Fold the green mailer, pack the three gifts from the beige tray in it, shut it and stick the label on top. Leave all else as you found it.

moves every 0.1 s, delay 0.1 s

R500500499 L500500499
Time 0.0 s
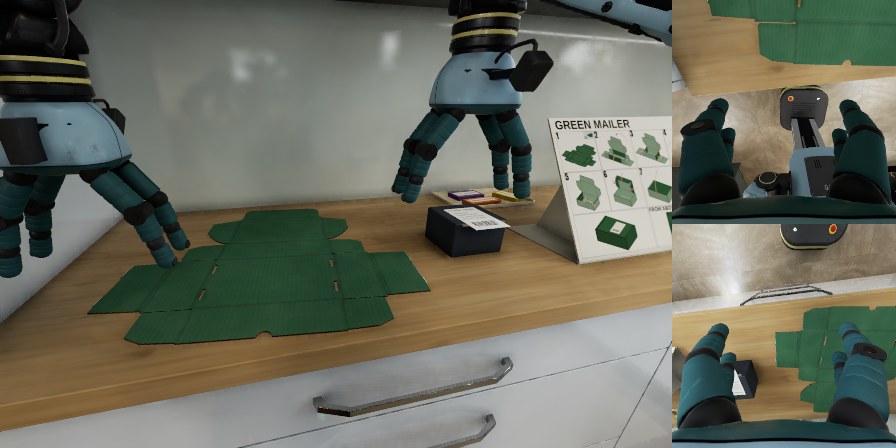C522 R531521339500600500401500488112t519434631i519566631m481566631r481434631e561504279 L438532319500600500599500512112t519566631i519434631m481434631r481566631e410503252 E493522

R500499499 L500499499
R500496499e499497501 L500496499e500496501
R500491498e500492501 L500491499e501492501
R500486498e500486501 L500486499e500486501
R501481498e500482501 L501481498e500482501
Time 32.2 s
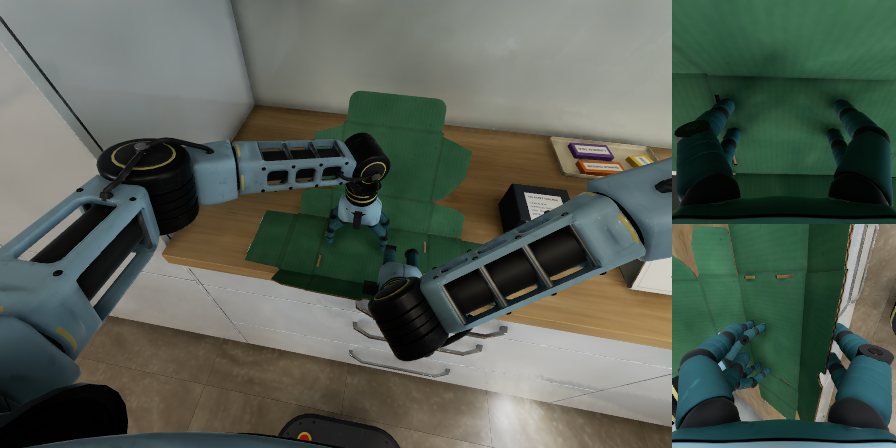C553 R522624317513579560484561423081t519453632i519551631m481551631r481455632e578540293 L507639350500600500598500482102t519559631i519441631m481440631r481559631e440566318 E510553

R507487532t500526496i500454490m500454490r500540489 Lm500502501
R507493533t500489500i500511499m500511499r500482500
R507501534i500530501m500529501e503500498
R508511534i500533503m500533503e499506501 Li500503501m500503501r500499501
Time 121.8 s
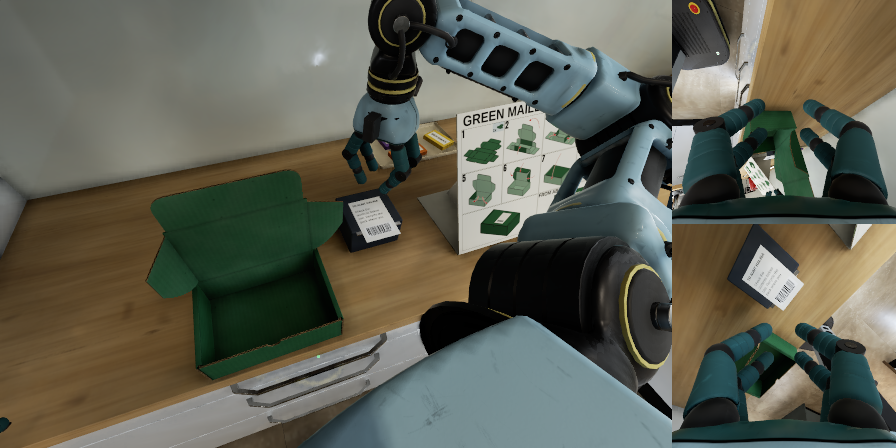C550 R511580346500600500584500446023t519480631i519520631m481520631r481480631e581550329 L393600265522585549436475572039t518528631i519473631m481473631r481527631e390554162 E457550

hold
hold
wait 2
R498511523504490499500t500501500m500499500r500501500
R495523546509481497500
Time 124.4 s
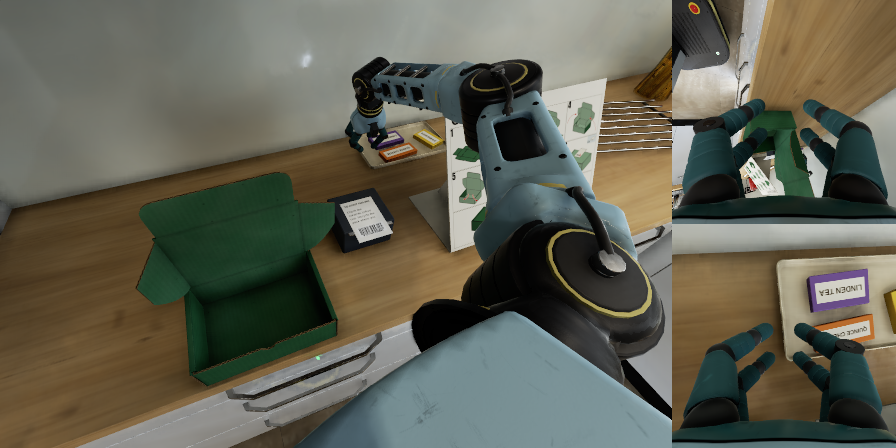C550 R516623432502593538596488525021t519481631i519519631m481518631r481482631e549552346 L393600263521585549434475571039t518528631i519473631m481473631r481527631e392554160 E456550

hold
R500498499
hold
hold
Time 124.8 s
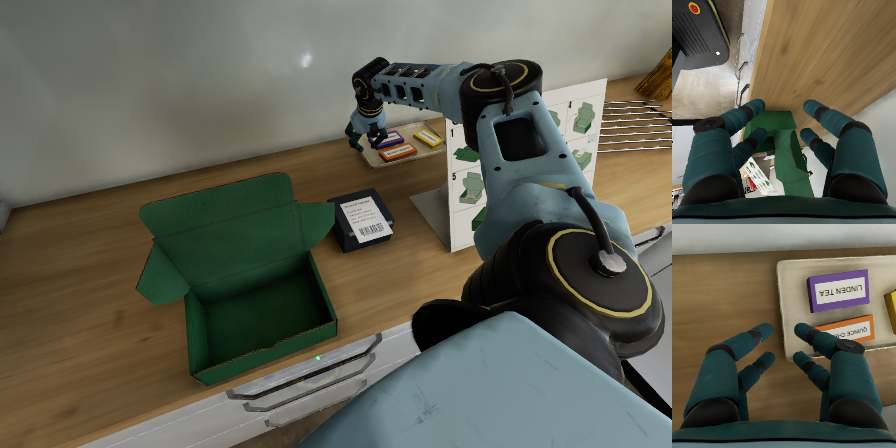C550 R516623432502593538596488525021t519481631i519519631m481518631r481482631e549552346 L393600263521585549434475571039t518528631i519473631m481473631r481527631e392554160 E456550

hold
R501508499
R503517500
R504523501
R504524501
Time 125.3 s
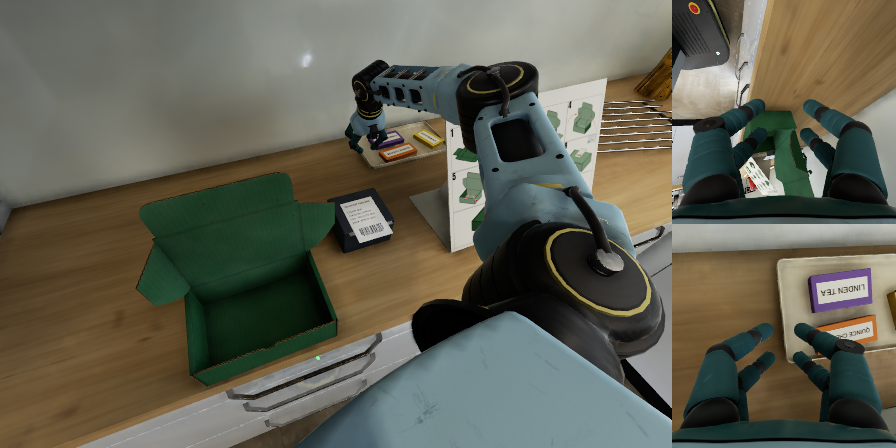C550 R516626432502593537596488525021t519481631i519519631m481518631r481482631e548553346 L393600263521585549434475571039t518528631i519473631m481473631r481527631e392554160 E456550

R504520501
R502516500
R501513499
R501511499
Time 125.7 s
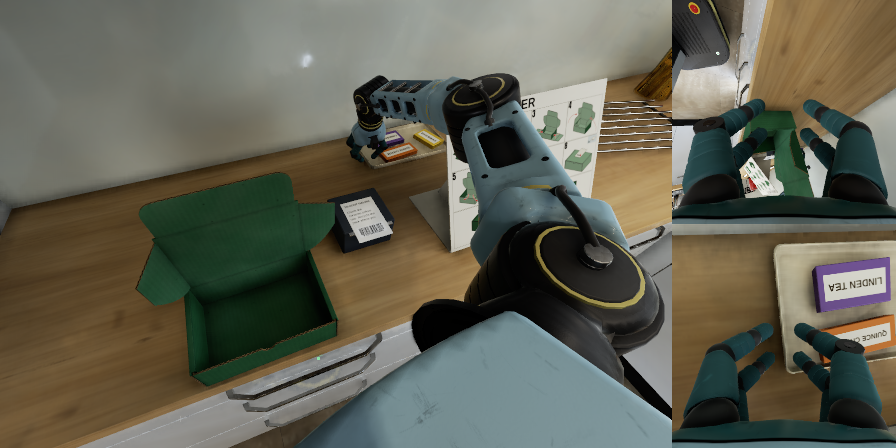C550 R517634433502593537596488525021t519481631i519519631m481518631r481482631e546557346 L393600263521585549434475571039t518528631i519473631m481473631r481527631e392554160 E456550

hold
R500503499
hold
hold
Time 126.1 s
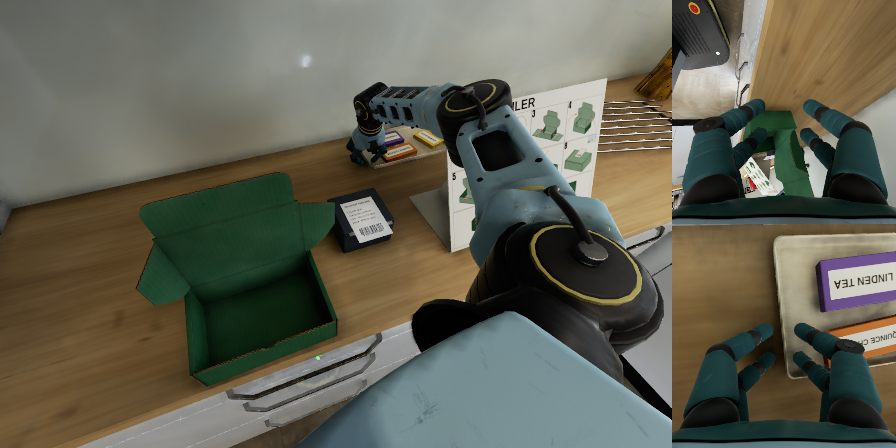C550 R517637433502593538596488525021t519481631i519519631m481518631r481482631e545558346 L393600263521585549434475571039t518528631i519473631m481473631r481527631e392554160 E456550

Rr500499500
Rt500505500i500495500m500494500r500504500
hold
Rt500505500i500495500r500504500
Rt500505500i500495500m500494499r500505500
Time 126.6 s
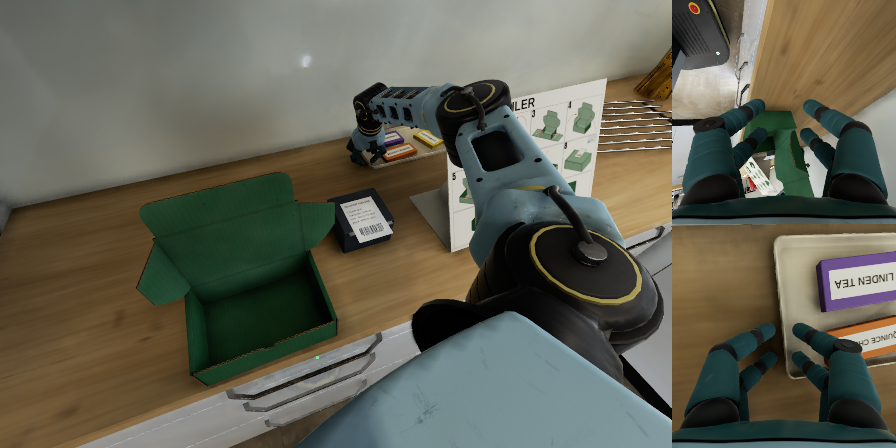C550 R517637433502593538596488525015t519485631i519516631m481516632r481485631e544559346 L393600263521585549434475571039t518528631i519473631m481473631r481527631e392554160 E456550

Rt500505500i500495500m500493499r500505500
Rt500505500i500495500
Rt500505500i500495500m500494500r500505500
Rt500505500i500495500m500494500r500505500
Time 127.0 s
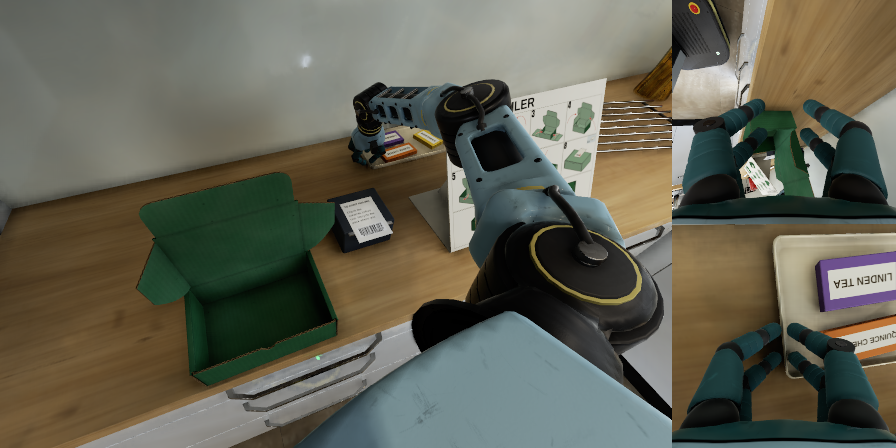C550 R517637433502593538596488525004t519490631i519510631m481512631r481490631e544559347 L393600263521585549434475571039t518528631i519473631m481473631r481527631e392554160 E456550

Rt500504500i500495500
Rm500493499r500504500
Rt500503498i500494497m500493497r500504498
hold
Ri500495497
hold
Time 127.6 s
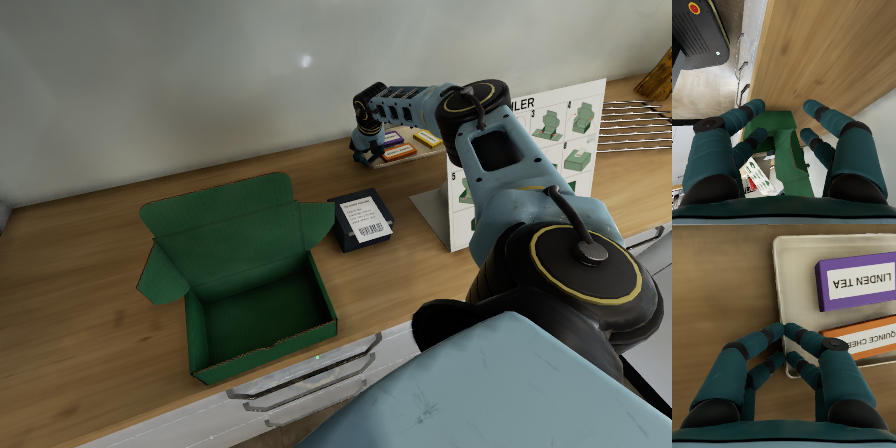C550 R517636433502593538596488525000t519494631i519506631m481510632r481494631e544559347 L393600263521585549434475571039t518528631i519473631m481473631r481527631e392554160 E456550

hold
R497500496
R494500493
R488499488
R483499483499500501500
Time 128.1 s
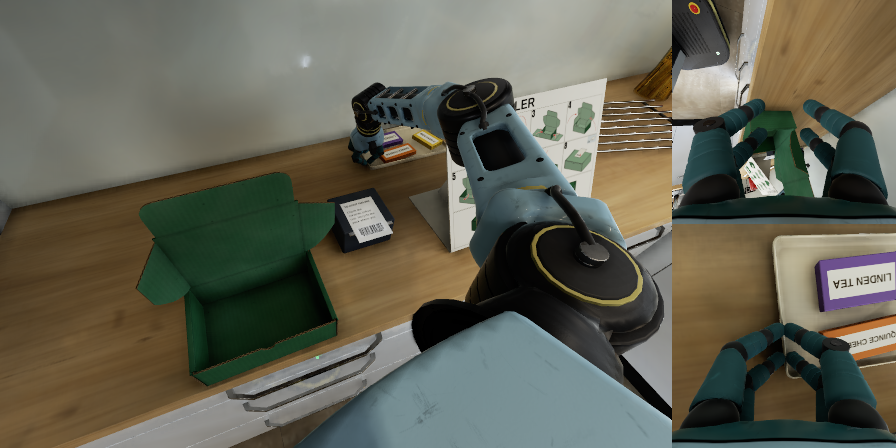C550 R516636432502593538596487525000t519494631i519507631m481510631r481494631e545558346 L393600263521585549434475571039t518528631i519473631m481473631r481527631e392554160 E456550

R476500477i500496498
R472500473499501501500e502491500
R468500469499500501500e501491500
R466500467499500502500t500502499e498491502
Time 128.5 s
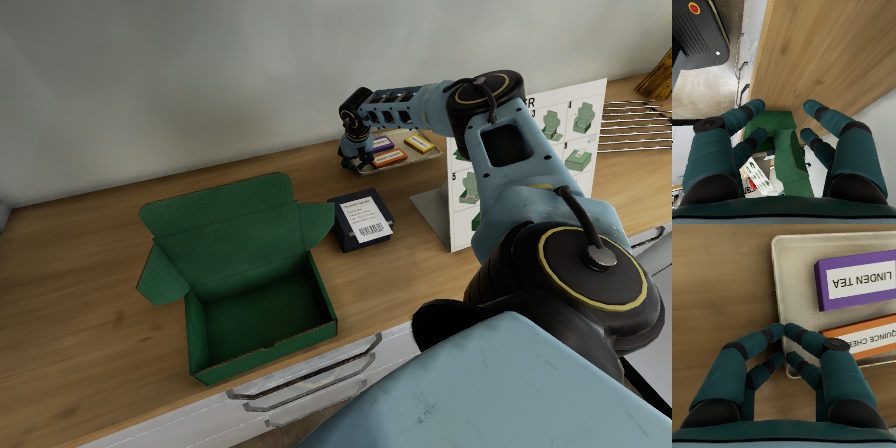C550 R508636425502593537596488525000t519494631i519507631m481510631r481494631e547555346 L393600263521585549434475571039t518528631i519473631m481473631r481527631e392554160 E456550

R465500466498500502500e497494500
R464500466i500496498e496498501
R464500466e494500502
R464500466498500501500
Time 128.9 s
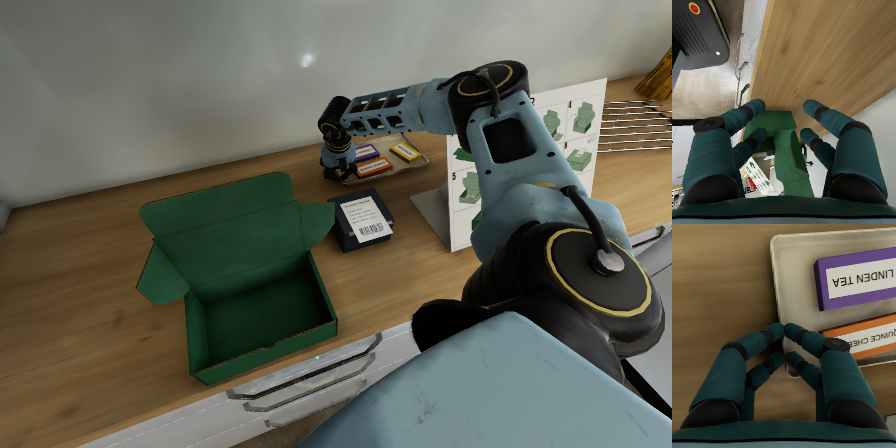C550 R495636413500593536596490525000t519494631i519507631m481510631r481494631e547552346 L393600263521585549434475571039t518528631i519473631m481473631r481527631e392554160 E456550

R464500466498500502500
R464500466
R464500466
R464500466499500502500
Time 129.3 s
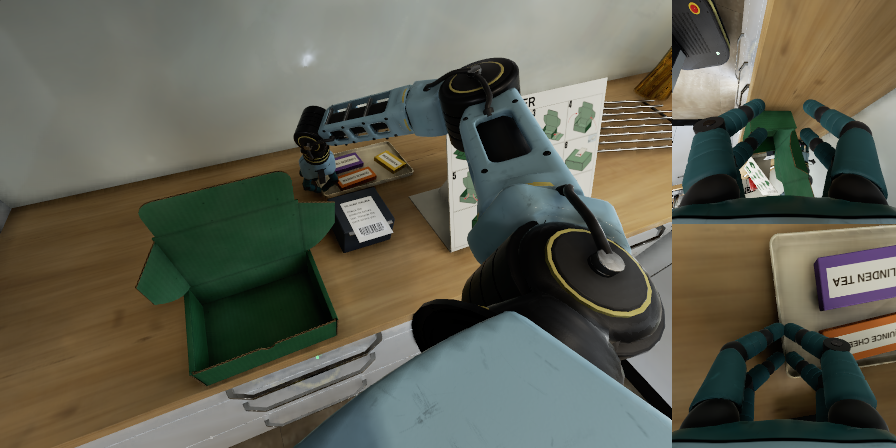C550 R483636402499594534596492525000t519494631i519507631m481510631r481493631e544552347 L393600263521585549434475571039t518528631i519473631m481473631r481527631e392554160 E456550

R465500467
R467500468498500502500i500497498
R470501471
R473501474
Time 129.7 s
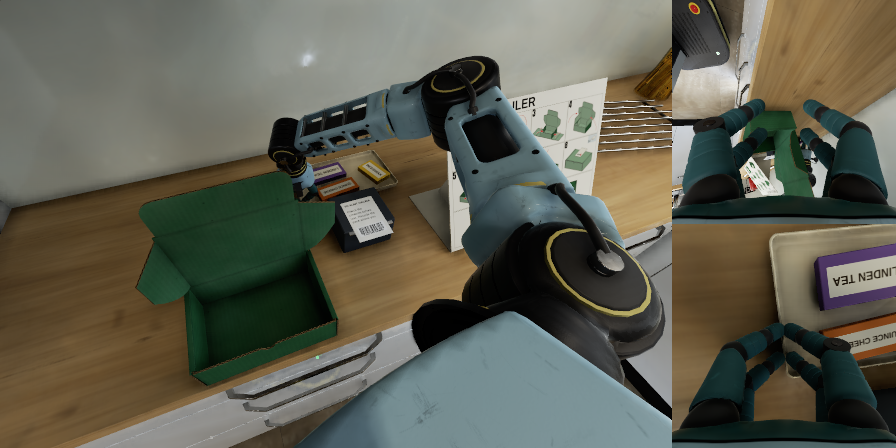C550 R471636391498594533596493525000t519494631i519507631m481509631r481493631e538552347 L393600263521585549434475571039t518528631i519473631m481473631r481527631e392554160 E456550

R478500479499500501500
R484500484
R489500489
R493500493
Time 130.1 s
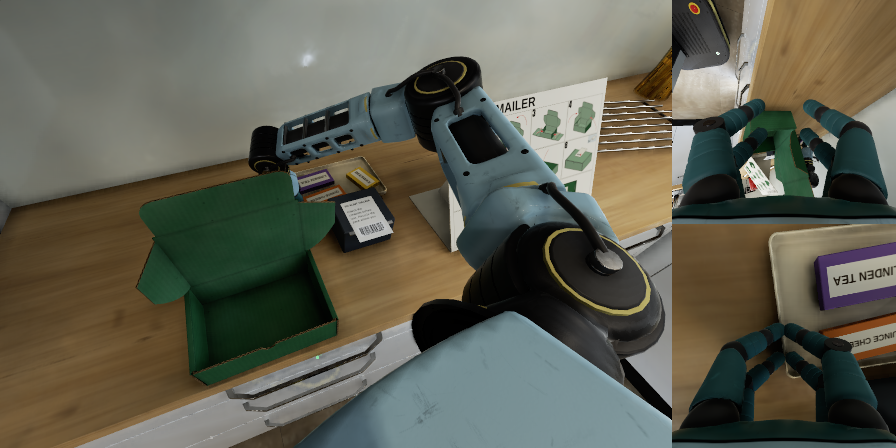C550 R463636384497595532597494525000t519494631i519507630m481509631r481493631e532552347 L393600263521585549434475571039t518528631i519473631m481473631r481527631e392554160 E456550

hold
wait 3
Rt500498500i500500499m500498499r500500499
Rt500492500i500507500m500504499r500494500
Rt500488500i500511501m500508500r500490500
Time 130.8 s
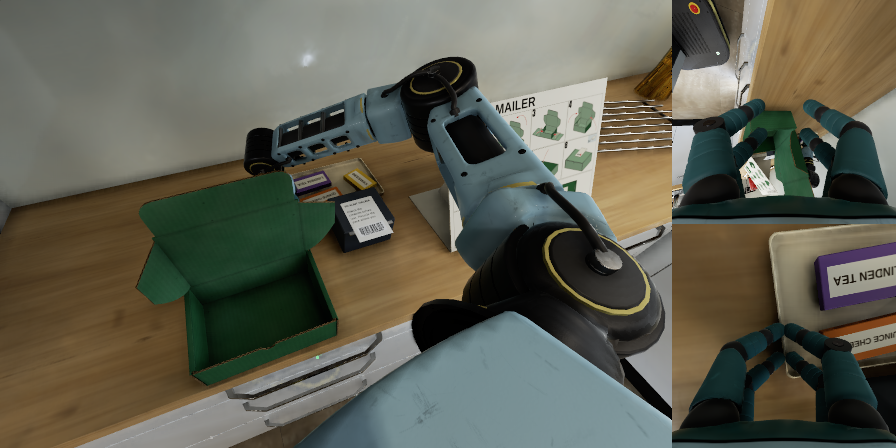C550 R462636383497595532597494525000t519494631i519507630m481509631r481493631e531552347 L393600263521585549434475571039t518528631i519473631m481473631r481527631e392554160 E456550

Rm500509500r500490500
R501500499m500508501
Rm500506500
Rm500504500
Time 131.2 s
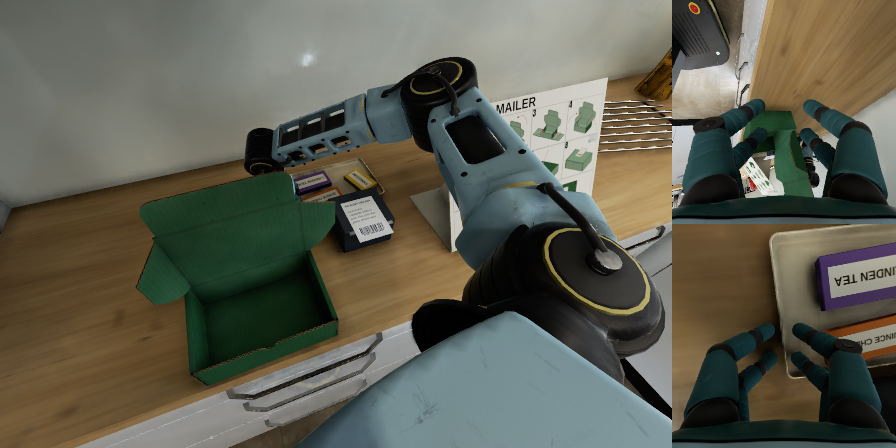C550 R462636383497595532597494525019t519482631i519517631m481517631r481484631e531552347 L393600263521585549434475571039t518528631i519473631m481473631r481527631e392554160 E456550

R501499500t500498500i500503500m500506500r500497500
R501492500m500505500
R501485500t500495500i500505500m500505500r500495500
R501480499m500502500
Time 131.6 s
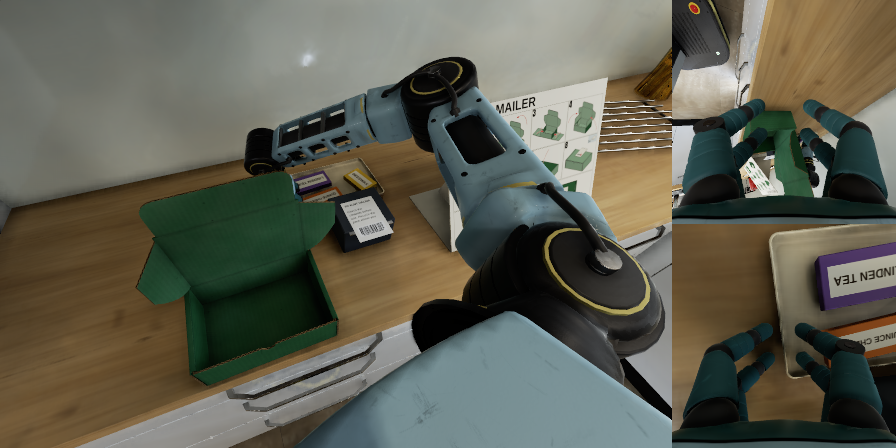C550 R462636383497595532597494525023t519480631i519520631m481522631r481481631e531552347 L393600263521585549434475571039t518528631i519473631m481473631r481527631e392554160 E456550

R502479499499500500500t500494500i500505500m500503500r500494500
R504481499498499500500i500504500m500502500e504491500
R506483500498499500500t500495500i500506500m500504500r500494500e505492500
R508486501497498500500i500504500e507494500
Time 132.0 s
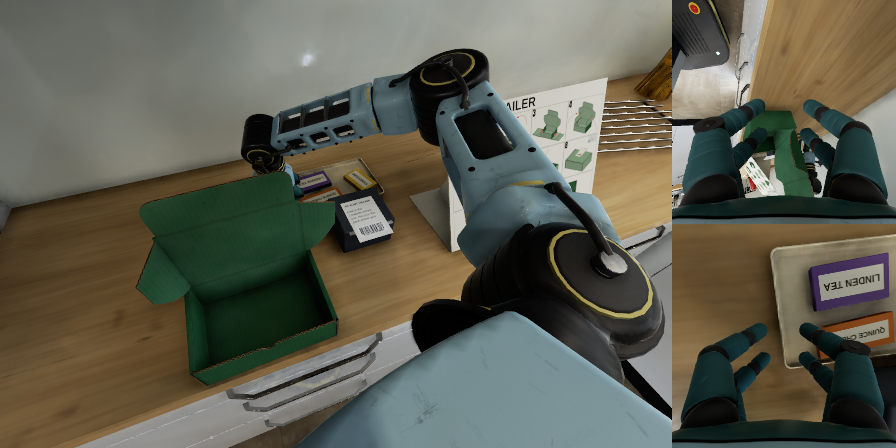C550 R462629383497595531597495526034t519474631i519525631m481526631r481475631e533549347 L393600263521584549434475571039t518528631i519473631m481473631r481527631e392554160 E456550

R509487501497497500500t500495500i500506500m500505500r500495500e508496500
R511489501496497500500i500504500
R512490501496497500500t500495500i500506500m500506500r500494500
R513491502495497500500
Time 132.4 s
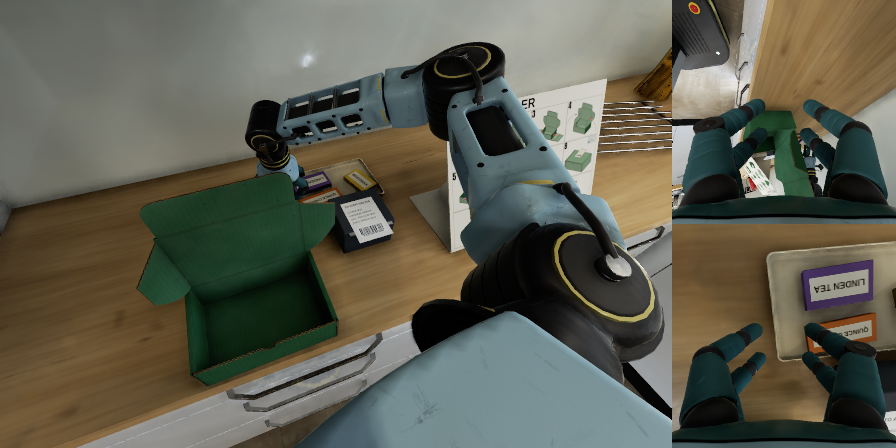C550 R465625383496596528596496529044t519470631i519530631m481530631r481470631e537548347 L393600263521584549434475571039t518528631i519473631m481473631r481527631e392554160 E456550

R513492502495496500500t500495500i500506500m500506500r500494500
R513493502495496499500
R513493502496497499500t500494500i500506500m500506500r500494500
R513494502496497499500i500504500m500504500
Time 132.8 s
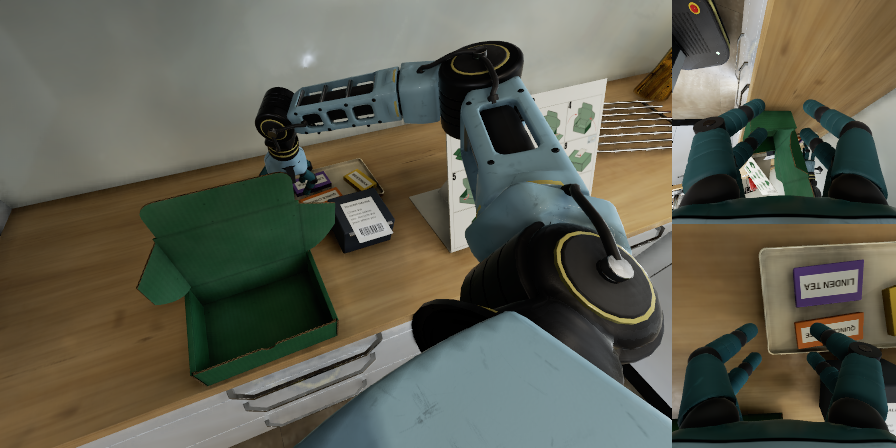C550 R469622384495597522594497533055t519464631i519536631m481536631r481465631e541547347 L393600263521584549434475571039t518528631i519473631m481473631r481527631e392554160 E456550

R512495502496497500500t500495500i500505500m500505500r500494500
R512496502496497500500t500496500i500504500m500504500
R511496503497498500500t500495500i500506500m500506500r500495500
R511497503497498499500r500496500
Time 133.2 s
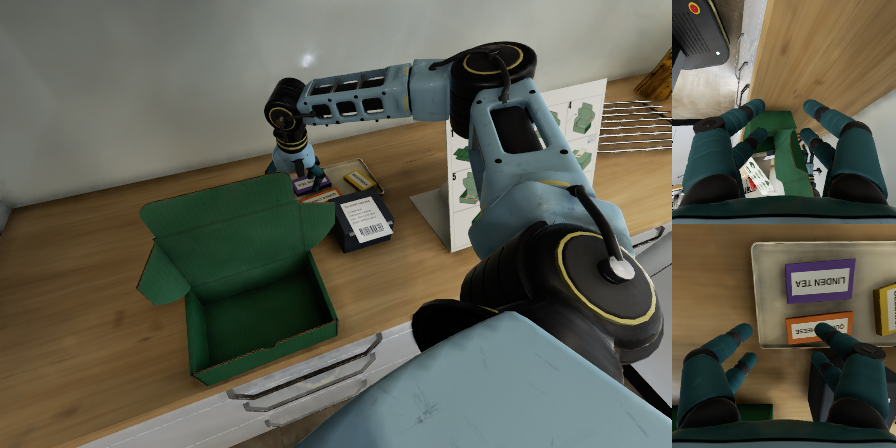C550 R473620384495598517593499537066t519459631i519541631m481540631r481459631e545547346 L393600263521584549434475571039t518528631i519473631m481473631r481527631e392554160 E456550

R510498503497498499500t500495500i500505500m500505500r500495500
R510498502497498499500i500504500m500504500r500495500
R510499503498498499500t500495500i500505500m500505500r500495500
R510499503498498499500t500496500i500505500m500505500r500495500
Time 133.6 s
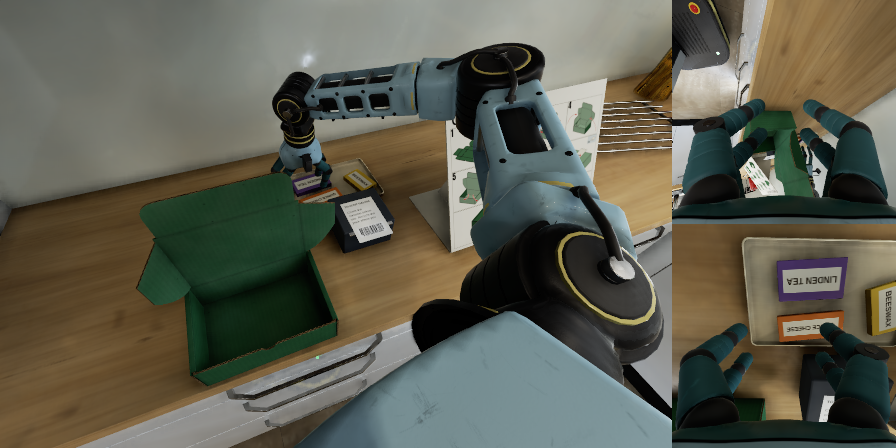C550 R476620386495599513592499539076t519454631i519546631m481546631r481454631e547547346 L393600263521585549434475571039t518528631i519473631m481473631r481527631e392554160 E456550

R510499503498498499500t500495500i500505500m500505500r500495500
R510500503498498499500t500496500i500505500m500505500r500495500
R510500503t500495500i500505500m500505500r500495500
R510501503498499499500t500496500i500505500m500505500r500495500
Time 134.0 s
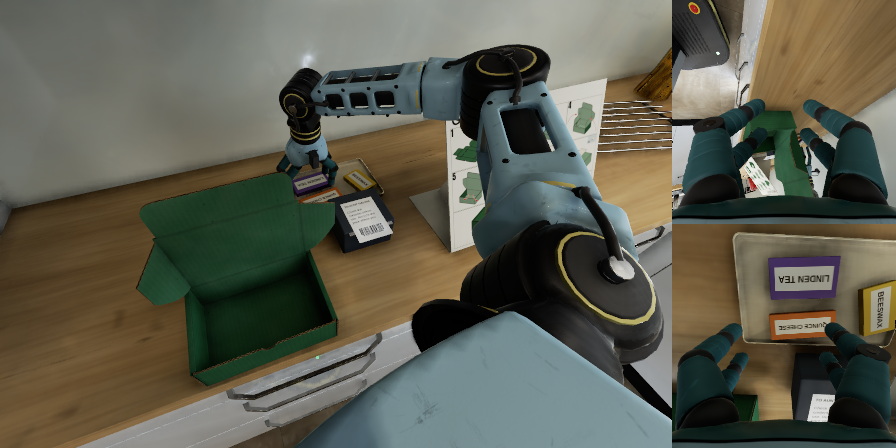C550 R480620387496599511591499541087t519448631i519551631m481551631r481449631e548548346 L393600263521585549434475571039t518528631i519473631m481473631r481527631e392554160 E456550

R509500503498498499500t500495500i500505500m500506500r500495500
R509501503t500496500i500505500m500505500r500495500
R509501503499498499500t500495500i500506500m500506500r500495500
R509501503499499499500t500496500r500495500
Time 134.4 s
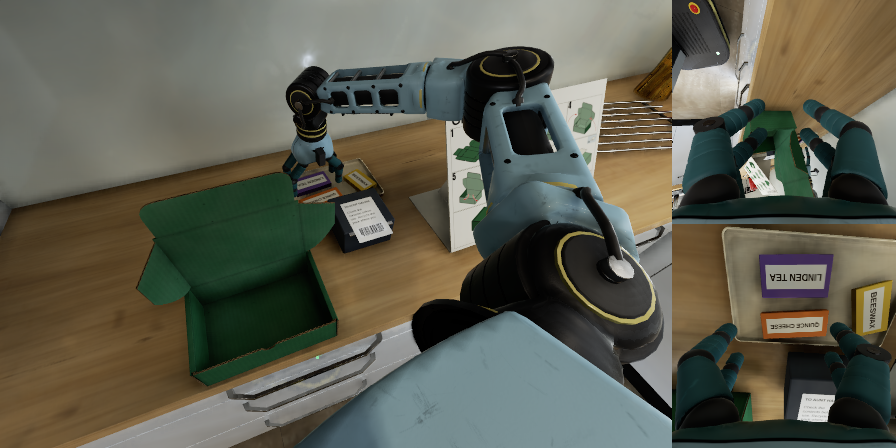C550 R483620388497600508590499543098t519443631i519557632m481557631r481443631e549548346 L393600263521585549434475571039t518528631i519473631m481473631r481527631e392554160 E456550

R509500503498499499500r500497500
hold
hold
hold
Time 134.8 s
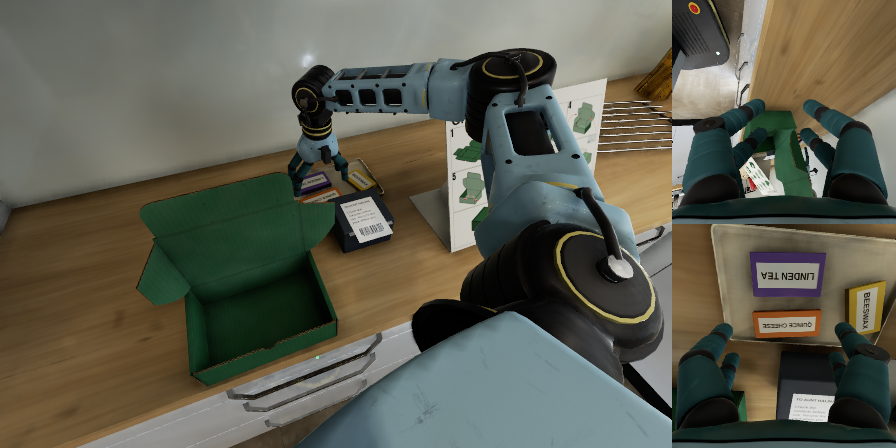C550 R485620389498600507590499544107t519439631i519561631m481561631r481438631e550548345 L393600263521585549434475571039t518528631i519473631m481473631r481527631e392554160 E456550

hold
R501507500t500498500i500502500m500502500r500498500
R501514501t500496500i500504500m500504500r500497500
R501519501m500503500r500497500
R500520502
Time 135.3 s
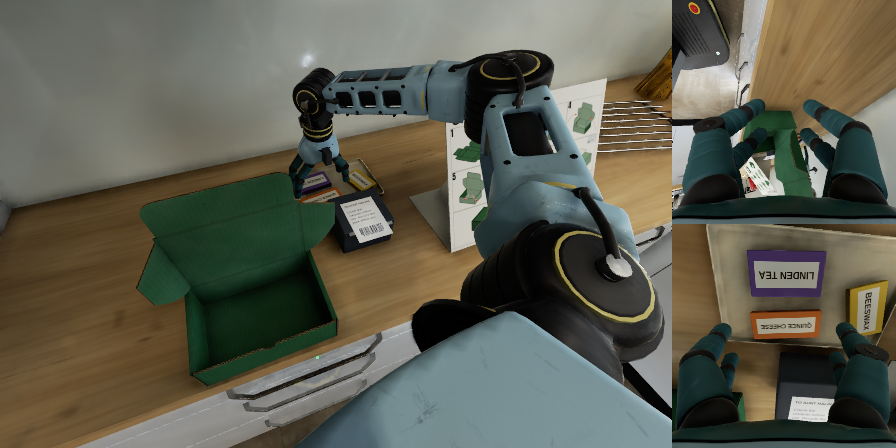C550 R486623390498600506590499544111t519437631i519563631m481563631r481437631e549549346 L393600263521585549434475571039t518528631i519473631m481473631r481527631e392554160 E456550

R500520501499500500500
R500519500m500501500r500499500
R501518499
R501518499
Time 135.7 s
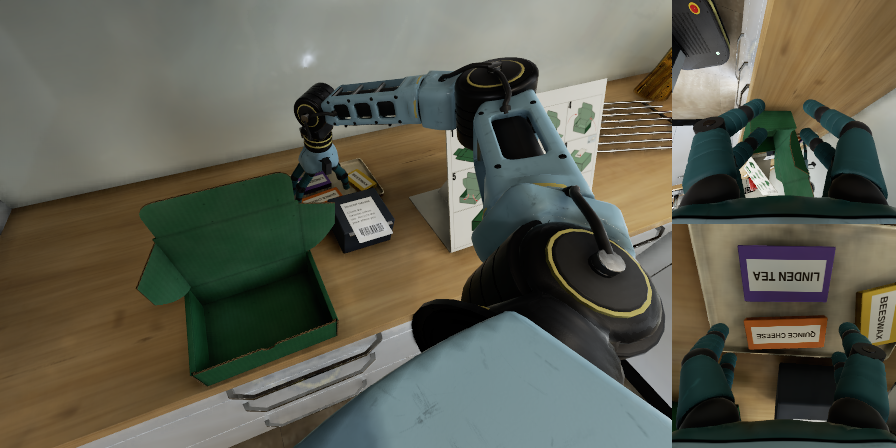C550 R485630390498600505590499544112t519435631i519566631m481565631r481435631e547552346 L393600263521585549434475571039t518528631i519473631m481473631r481527631e392554160 E456550

R501518499
R501517499e494504501
R500512499e494500501
Re496500500
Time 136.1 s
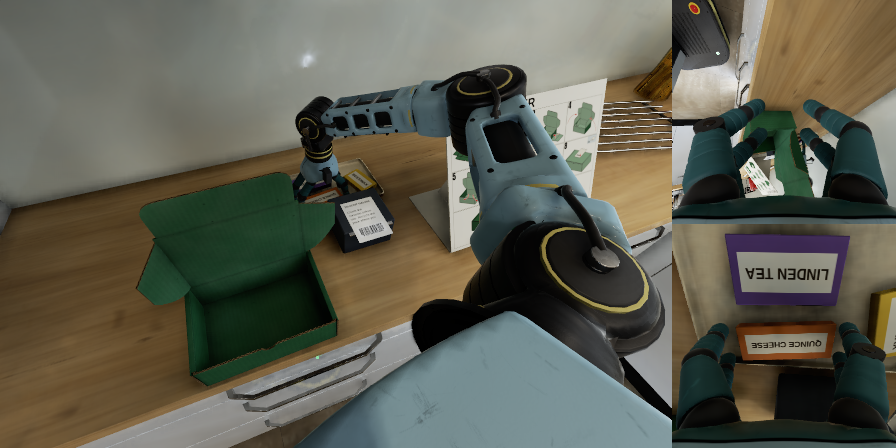C550 R486636390498600505590499544112t519435631i519566631m481566631r481434631e545554346 L393600263521585549434475571039t518528631i519473631m481473631r481527631e392554160 E456550

hold
hold
hold
Rt500506500i500494499m500494500r500507500
Rt500506501i500495501m500495501r500505501
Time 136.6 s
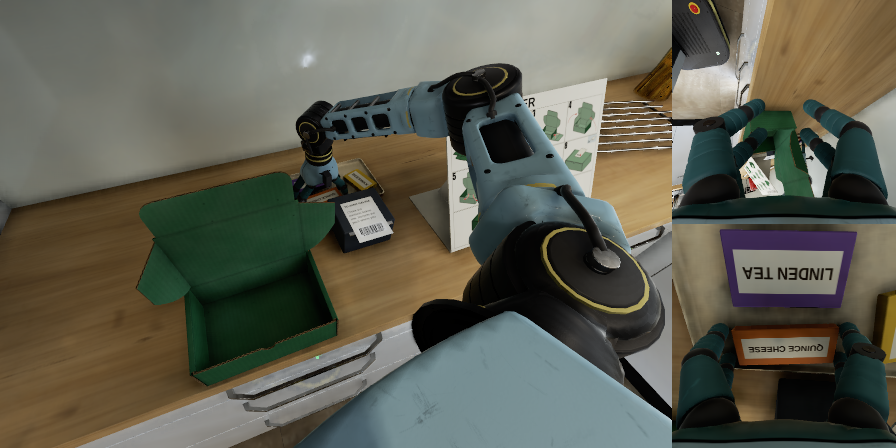C550 R485638390498600505590499544112t519435631i519566631m481566631r481434631e545553347 L393600263521585549434475571039t518528631i519473631m481473631r481527631e392554160 E456550

Rt500506502i500491503m500490503r500510503
R501499499t500510503i500484504m500483504r500517504
Rt500514504i500477505m500477505r500522505
hold
Ri500479504r500521504
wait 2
R501475499
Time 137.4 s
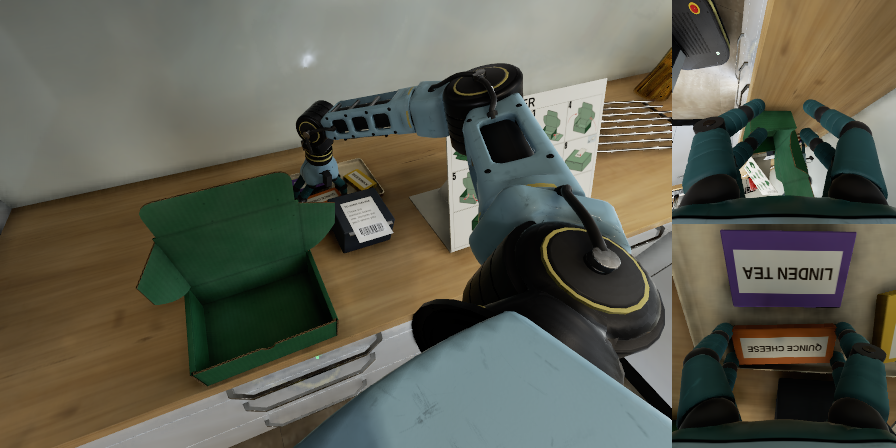C550 R485638390498600505590500544106t519439632i519561632m481562632r481439632e545553347 L393600263521585549434475571039t518528631i519473631m481473631r481527631e392554160 E456550

R501450499
R504431497501501500500
R508427493
R515429487500502500500
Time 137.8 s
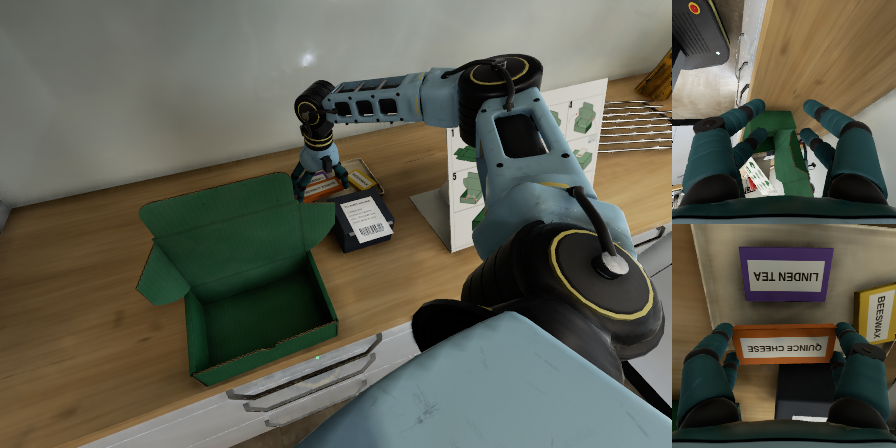C550 R486625390498600506590500544106t519439632i519561632m481562632r481439632e549549345 L393600263521585549434475571039t518528631i519473631m481473631r481527631e392554159 E456550

R522432481499503500500
R526438471
R527445461498502499500
R526453450497502499500
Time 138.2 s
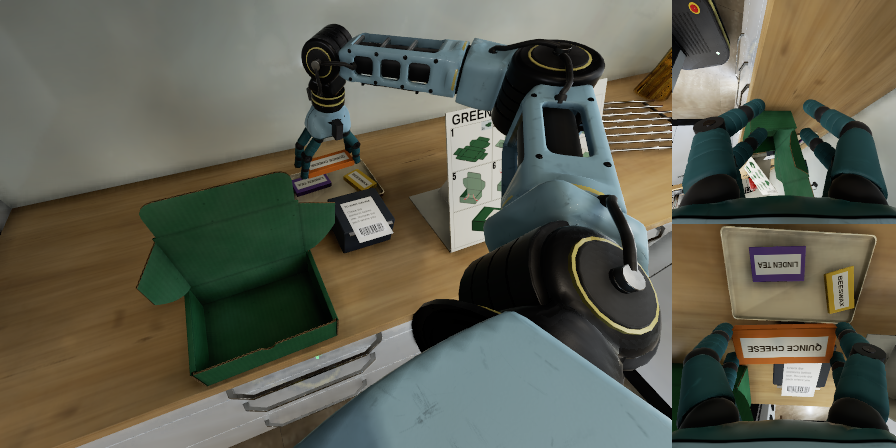C550 R492601384497600506591500541106t519439632i519561632m481562632r481439632e560545342 L393600263521584549434475571039t518528631i519473631m481473631r481527631e392554160 E456550

R524459443497501498500
R520466437497501498500
R516472433497500497500
R508479430497500497500
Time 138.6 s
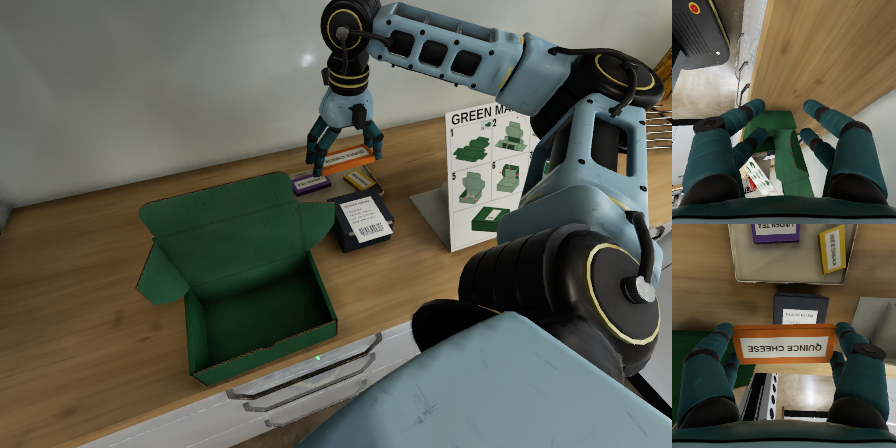C550 R500586366498600505592500540106t519439632i519561632m481562632r481439632e571546336 L393600263521585549434475571039t518528631i519473631m481473631r481527631e392554160 E456550

R501485429497500497500
R492491428498500497500e495488502
R484497429499500497500
R476504431
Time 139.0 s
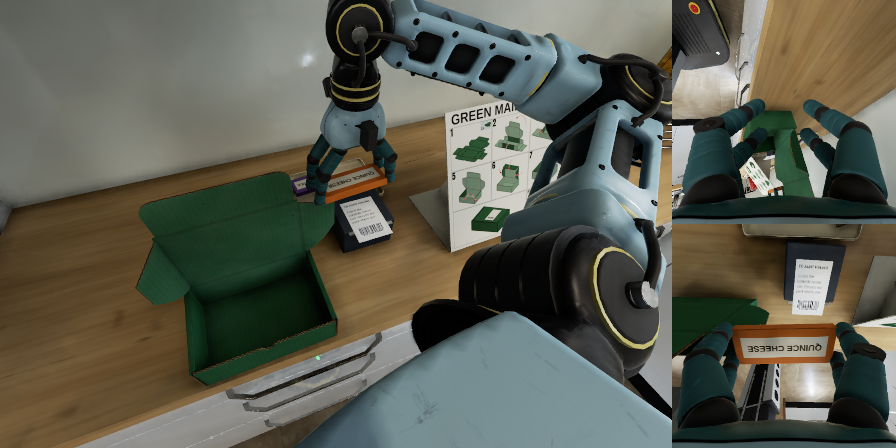C550 R501581342500600503592498540106t519439632i519561632m481562632r481439632e574546335 L392600263521585549434475571039t518528631i519473631m481473631r481527631e391554160 E456550

R469512435499501498500
R462520442500501500500
R456528450500502501500
R452535460500502503500e436481514
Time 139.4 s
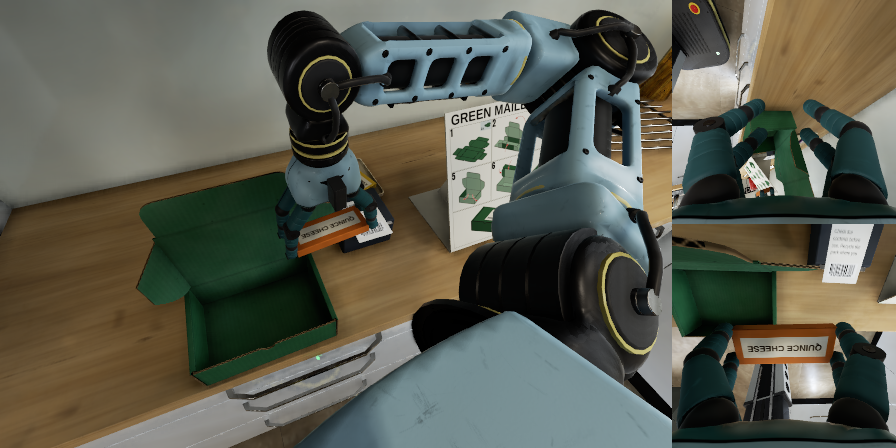C550 R491584320503600504592495539106t519439632i519561632m481562632r481439632e561537340 L392600263521585549434475571039t518528631i519473631m481473631r481527631e391554160 E456550

R450541469500503504500e434489510
R453548476500502505500e437499506
R458554481500502505500e442509504
R468561487e452518503
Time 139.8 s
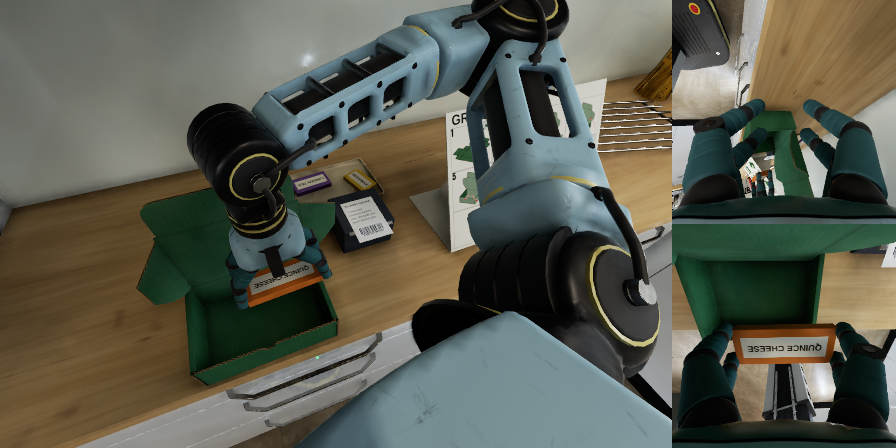C550 R474598309502600505593496536106t519439632i519561632m481562632r481439632e538532344 L393600263521585549434475571039t518528631i519473631m481473631r481527631e392554160 E456550

R478567492e462525503
R488571496500500503500
R494569498
R498553499
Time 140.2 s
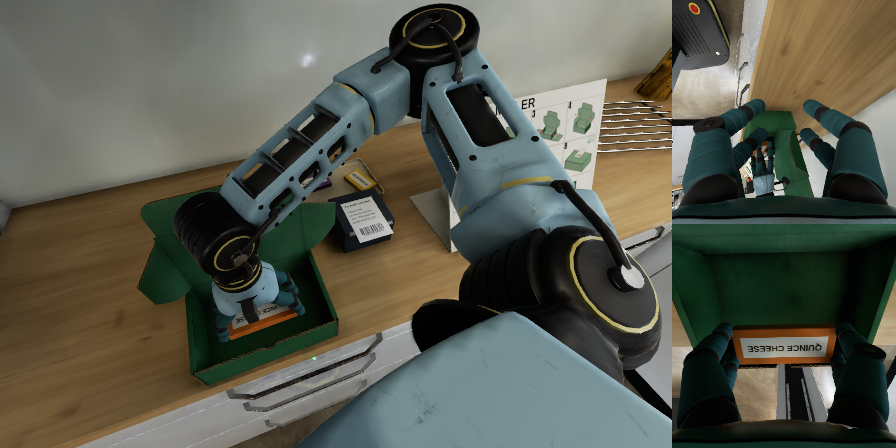C550 R464621305500600505594498535106t519439632i519561632m481562632r481439632e522539345 L393600263521585549434475571039t518528631i519473631m481473631r481527631e392554160 E456550

R501535499
R501521499
R501515499
R502510500
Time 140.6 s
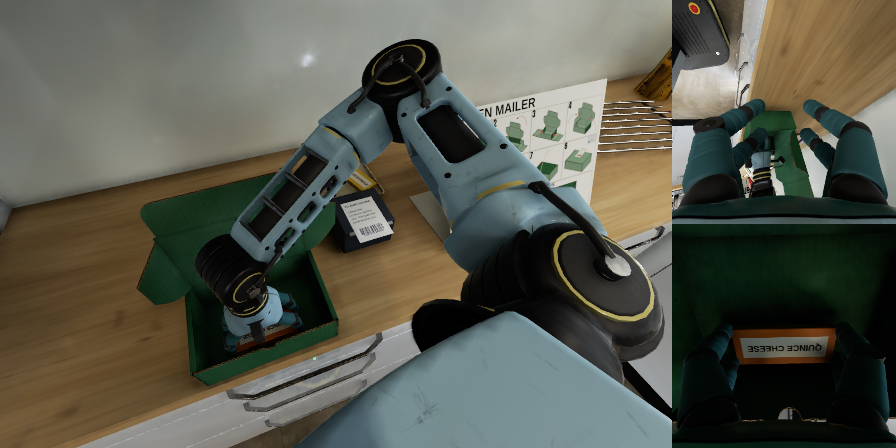C550 R463636305498600505594500535106t519439632i519561632m481562632r481439632e518547345 L393600263521585549434475571039t518528631i519473631m481473631r481527631e392554160 E456550

R501505500
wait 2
Rt500510502i500484504m500483504r500515503
Rt500503501i500495502m500495502r500505502
Rt500499500i500501500m500501500r500499500
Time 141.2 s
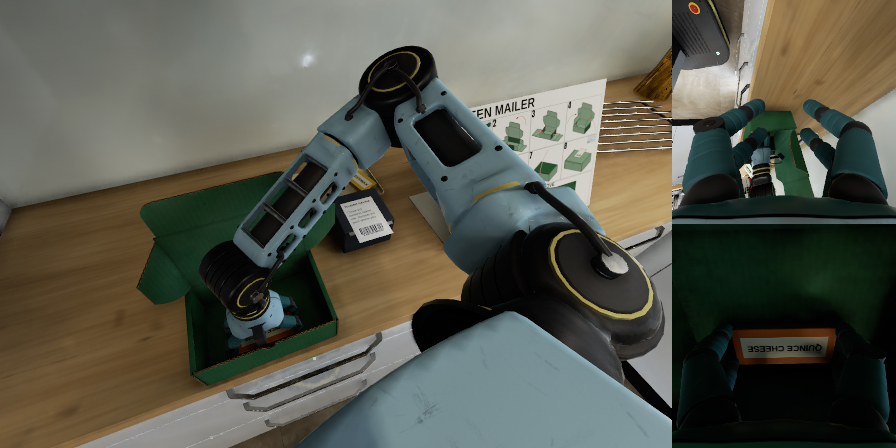C550 R463638305498600506594500535107t519439632i519562632m481563632r481439632e517548345 L393600263521584549434475571039t518528631i519473631m481473631r481527631e392554160 E456550

Rt500498500i500501500m500501500r500498500
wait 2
R501496500
R501474500m500499501
R502448500e514472500
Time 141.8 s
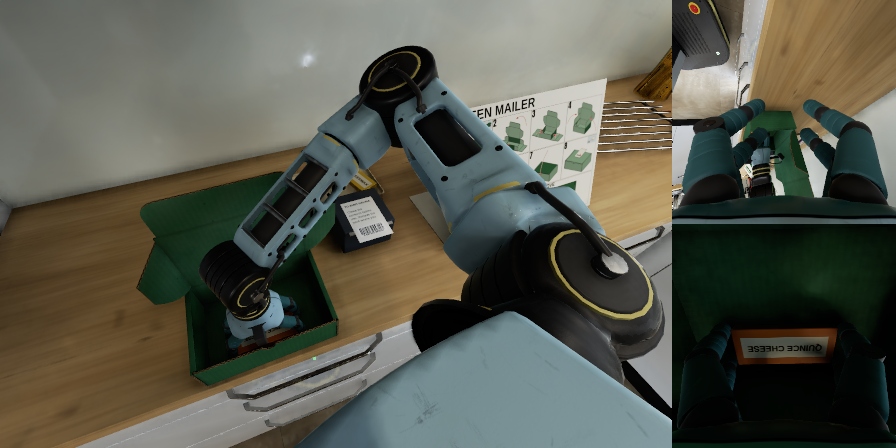C550 R463637305498600505594500535111t519437632i519564632m481564631r481437632e517548345 L393600263521584549434475571039t518528631i519473631m481473631r481527631e392554160 E456550

R506430500t500499500e520463498
R511424500i500501500m500500499r500499500
R520426504500500499500i500501499m500501499r500498499
R530430508499499497500t500499499
